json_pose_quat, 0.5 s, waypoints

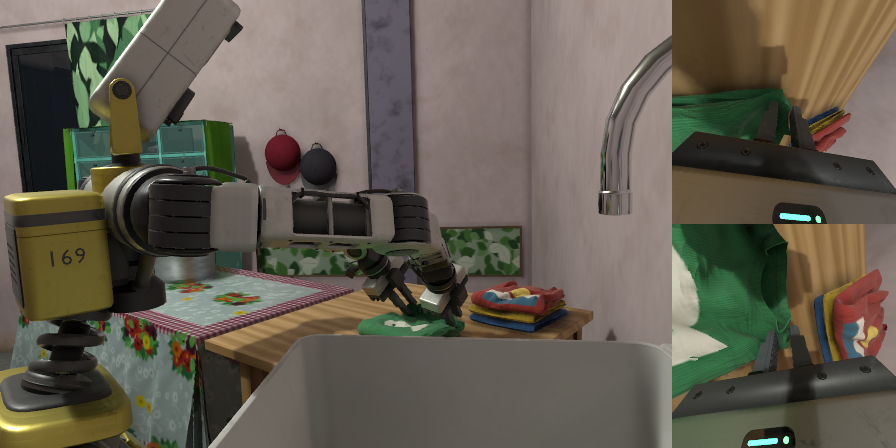R 679 -73 44, 57 27 -78, 79 7 60, 18. L 673 65 44, 60 -11 -79, 80 7 60, 18. Base. Camera -187 -873 400, 57 81 -12, 81 -58 -5
{"right": {"position": [0.679, -0.073, 0.044], "rotation": [0.138, 0.610, 0.719, 0.302], "gripper": 0.018}, "left": {"position": [0.673, 0.065, 0.044], "rotation": [0.269, 0.658, 0.680, 0.181], "gripper": 0.018}, "base": [0.000, 0.000, 0.000]}

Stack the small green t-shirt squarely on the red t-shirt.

{"right": {"position": [0.689, -0.073, 0.057], "rotation": [0.135, 0.612, 0.719, 0.300]}, "left": {"position": [0.683, 0.068, 0.057], "rotation": [0.270, 0.657, 0.680, 0.180]}}
